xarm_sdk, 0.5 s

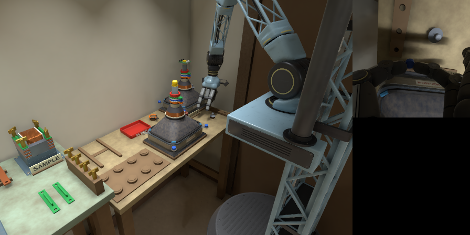R 576 -191 56, -2 7 -100, -26 96 7, 11, tips 0 -20 159, 30 105 172, 0 14 161, -30 105 172. Camera -208 834 646, 64 -60 -48, -69 -73 -1
arm.set_servo_cartesian([576.2, -190.6, 56.2, 176.0, 0.1, -164.7])
arm.set_gripper_position(60)
arm.move_thumb(0.0, -20.1, 158.6)
arm.move_index(30.3, 104.8, 171.6)
arm.move_middle(0.0, 13.9, 160.9)
arm.move_ring(-30.3, 104.8, 171.8)

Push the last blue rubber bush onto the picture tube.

arm.set_servo_cartesian([602.0, -76.5, 100.3, 175.6, 0.0, -165.4])
arm.set_gripper_position(0)
arm.move_thumb(0.0, -12.0, 154.3)
arm.move_index(30.3, 95.5, 176.2)
arm.move_middle(0.0, 1.3, 154.4)
arm.move_ring(-30.3, 97.1, 175.6)
